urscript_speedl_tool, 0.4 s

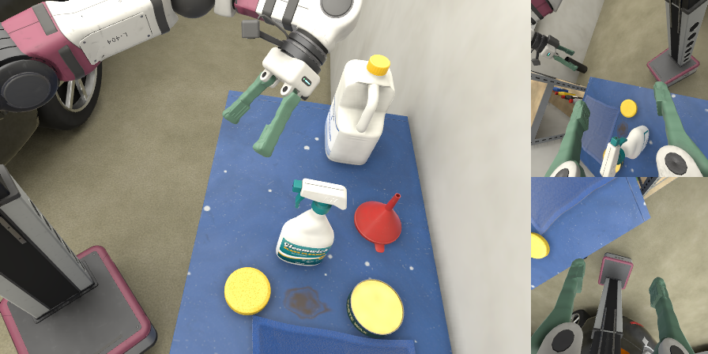R -135 514 -19, 0 100 0, -77 0 -64, 100. L 16 402 369, -53 66 -53, -42 35 84, 100. Camera 745, 9 81 57, 99 -11 0

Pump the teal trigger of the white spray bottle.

speedl(in_tool([0.000, 0.000, 0.000, 0.00, 0.00, 0.00]), a=5) # right
rq_move(0) # right
speedl(in_tool([-0.096, 0.007, -0.034, 0.56, 0.14, -0.40]), a=5) # left
rq_move(0) # left
